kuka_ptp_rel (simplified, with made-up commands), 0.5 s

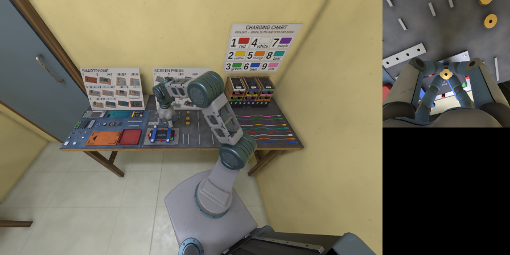R joints 60 -81 35 88 0 57 -155, 551 20 70, 0 0 -100, -100 5 0, 21, tips 0 -20 157, 19 0 157, 0 20 157, -21 0 157. Torso joints 535. Base. Head -27 52. Camera 7 130 717, 55 -28 -79, -45 -89 0

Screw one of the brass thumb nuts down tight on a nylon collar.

PTP_REL {A1 -1.27, A2 1.33, A3 -1.08, A4 1.59, A5 -0.06, A6 -0.68, A7 47.56}
GRIP(5.3)
SET_thumb({thumb_x 0.0, thumb_y 3.2, thumb_z -1.9})
SET_index({index_x -4.0, index_y 0.0, index_z -2.0})
SET_middle({middle_x 0.0, middle_y -4.8, middle_z -2.1})
SET_ring({ring_x 4.8, ring_y 0.0, ring_z -2.1})
SET_torso({t1 -1.1})
